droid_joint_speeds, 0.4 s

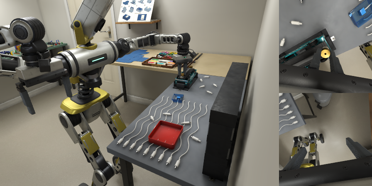R joints 3 113 24 119 -56 100 -143, 296 -338 258, 0 0 -100, 0 -100 0, 110. L joints 33 89 -25 110 -89 97 166, 347 439 103, 0 1 -100, -56 -83 -1, 24. Torso joints 344. Base. Camera 825 -531 510, -59 68 -45, 78 63 -7

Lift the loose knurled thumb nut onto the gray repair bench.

[0.00, 0.00, 0.00, 0.00, 0.00, 0.00, 0.00, 0.00, 0.15, -0.23, 0.09, -0.10, -0.11, 0.28, -0.75, 0.82, 0.000, 0.000, 0.000, 0.000]
